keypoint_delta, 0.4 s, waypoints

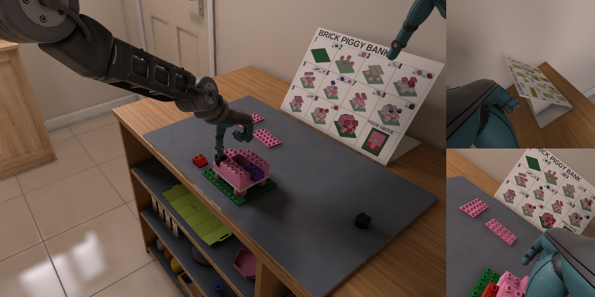R 24 516 746, 5 100 5, 80 -7 60, 51, tips 15 1 124, 15 91 125, 6 43 74, -10 40 66. L 313 207 515, 0 100 0, -60 0 80, 96, tips 15 12 123, 21 -106 124, 4 -106 125, -13 -107 122. Base. Camera 614, -1 58 82, 100 1 0

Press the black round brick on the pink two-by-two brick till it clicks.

R500509499504499503496500497t500502500i500499500m500500500r500500500 L500500500 B500500500
